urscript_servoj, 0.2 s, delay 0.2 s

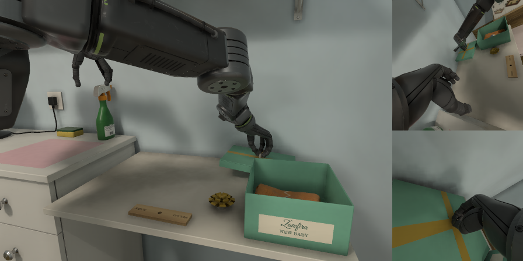R joints 78 28 -105 52 48 -54 86, 705 -299 68, 7 -5 -100, 79 -61 9, 0, tips 14 38 101, 18 45 104, 3 51 105, -10 45 102, -23 47 92. L joints 110 52 -92 140 77 -67 57, 383 73 312, 0 0 -100, -80 61 0, 59, tips 12 -3 105, 18 -75 106, 3 -75 105, -11 -76 103, -23 -77 91. Torso joints 733. Base. Camera -58 -512 326, 84 50 -22, 50 -86 -2
servoj([1.3649, 0.4800, -1.8385, 0.9001, 0.8397, -0.9511, 1.4986]) # right
rq_move(255) # right
set_thumb([0.014, 0.038, 0.101]) # right
set_index([0.018, 0.045, 0.104]) # right
set_middle([0.003, 0.051, 0.105]) # right
set_ring([-0.010, 0.045, 0.102]) # right
set_little([-0.023, 0.047, 0.092]) # right
servoj([1.9159, 0.8995, -1.6087, 2.4441, 1.3487, -1.1679, 1.0016]) # left
rq_move(68) # left
set_thumb([0.012, -0.003, 0.105]) # left
set_index([0.018, -0.075, 0.106]) # left
set_middle([0.003, -0.075, 0.105]) # left
set_ring([-0.011, -0.076, 0.103]) # left
set_little([-0.023, -0.077, 0.091]) # left
set_torso([0.733])
set_base([0.000, 0.000, 0.0000])

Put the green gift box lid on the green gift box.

servoj([1.4043, 0.5302, -1.8278, 0.9929, 0.8390, -1.0015, 1.5003]) # right
set_thumb([0.014, 0.049, 0.097]) # right
set_index([0.017, 0.040, 0.101]) # right
set_middle([0.004, 0.043, 0.102]) # right
set_little([-0.023, 0.046, 0.092]) # right
rq_move(67) # left
set_ring([-0.011, -0.075, 0.103]) # left
set_little([-0.023, -0.078, 0.091]) # left
set_base([0.000, 0.000, 0.0002])
